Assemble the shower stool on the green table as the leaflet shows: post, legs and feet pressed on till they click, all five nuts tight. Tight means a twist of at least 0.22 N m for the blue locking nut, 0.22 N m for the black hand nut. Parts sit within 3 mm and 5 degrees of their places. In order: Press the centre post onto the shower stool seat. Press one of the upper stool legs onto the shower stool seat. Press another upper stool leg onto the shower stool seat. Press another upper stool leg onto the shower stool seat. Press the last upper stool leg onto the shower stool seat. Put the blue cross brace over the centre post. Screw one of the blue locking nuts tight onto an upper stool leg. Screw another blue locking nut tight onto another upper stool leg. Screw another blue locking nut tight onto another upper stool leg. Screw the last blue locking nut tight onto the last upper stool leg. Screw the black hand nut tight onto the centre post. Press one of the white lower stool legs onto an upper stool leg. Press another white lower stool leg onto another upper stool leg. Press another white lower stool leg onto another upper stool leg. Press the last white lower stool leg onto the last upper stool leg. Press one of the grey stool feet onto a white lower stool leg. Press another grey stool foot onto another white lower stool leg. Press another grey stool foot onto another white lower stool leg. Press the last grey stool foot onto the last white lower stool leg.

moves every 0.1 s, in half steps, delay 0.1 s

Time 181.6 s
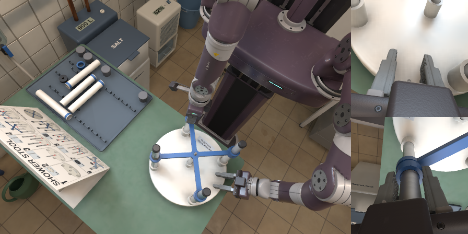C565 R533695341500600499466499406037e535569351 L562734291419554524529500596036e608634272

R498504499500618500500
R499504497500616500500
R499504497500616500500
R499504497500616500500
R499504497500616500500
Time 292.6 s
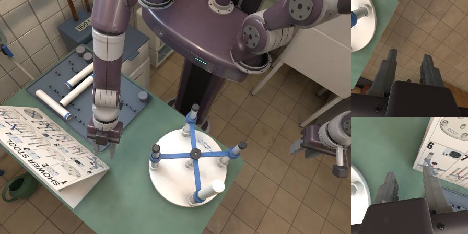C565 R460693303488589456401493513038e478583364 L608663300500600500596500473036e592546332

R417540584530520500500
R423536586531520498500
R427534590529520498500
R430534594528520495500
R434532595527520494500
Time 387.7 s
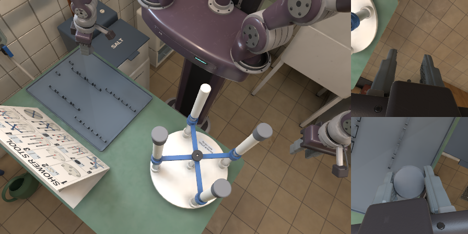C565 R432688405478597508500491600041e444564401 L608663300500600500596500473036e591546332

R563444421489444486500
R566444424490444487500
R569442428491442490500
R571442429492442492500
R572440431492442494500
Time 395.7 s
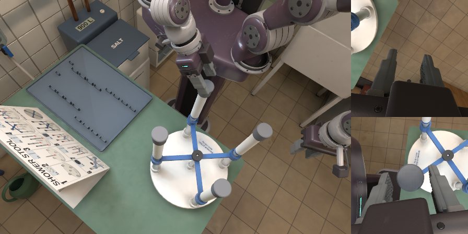C565 R535636339551583479465498406054e499541402 L608663300500600500596500473036e591546333

R409500534
R406510535501500503500
R411514533
R418516532
R433514527503502503500
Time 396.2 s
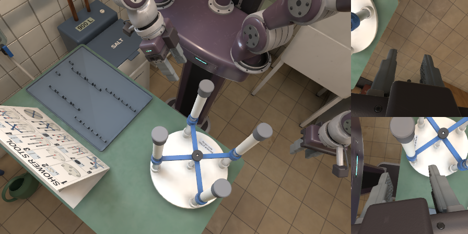C565 R514633346553582479465498406054e492539408 L608663300500600500596500473036e591546333

R451510522
R473506512
hold
R498500504
hold
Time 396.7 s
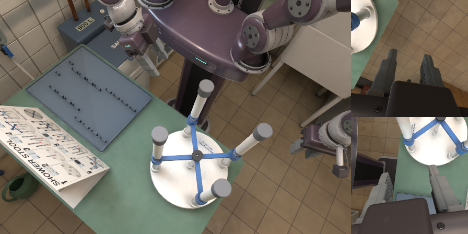C565 R501636351551583480464499407054e489540409 L608663300500600500596500473036e591546333

hold
hold
hold
hold
hold
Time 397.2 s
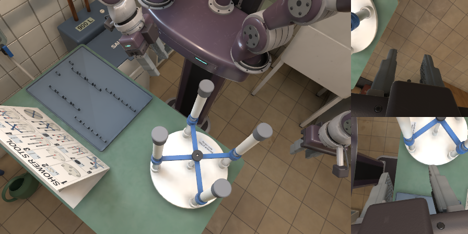C565 R501636351551584480464499407054e489540409 L608663300500600500596500473036e591546333

hold
hold
hold
hold
hold
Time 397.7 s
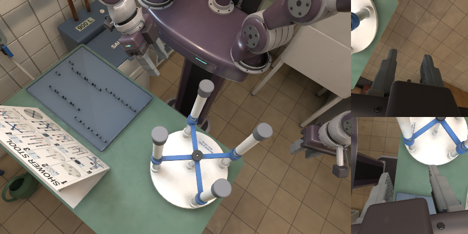C565 R501636351551584480464499407054e489540409 L608663300500600500596500473036e591546333

done
